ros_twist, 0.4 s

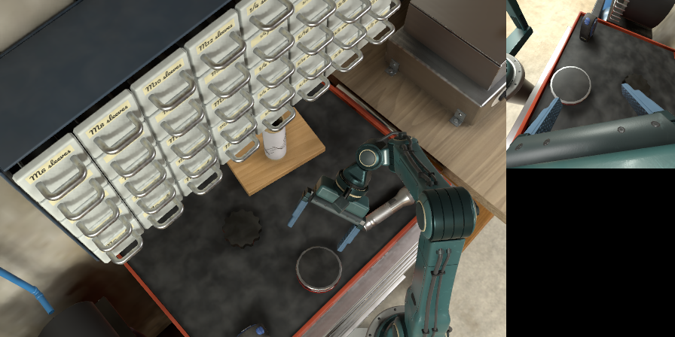R 286 -9 92, -2 68 -73, 85 39 35, 110. Camera 23 298 1277, 36 -24 -90, -67 -74 -7

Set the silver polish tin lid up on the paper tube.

twist: {linear: {x: -0.051, y: 0.029, z: -0.031}, angular: {x: 0.47, y: 0.53, z: -0.14}}
gripper: {position: 0.110}
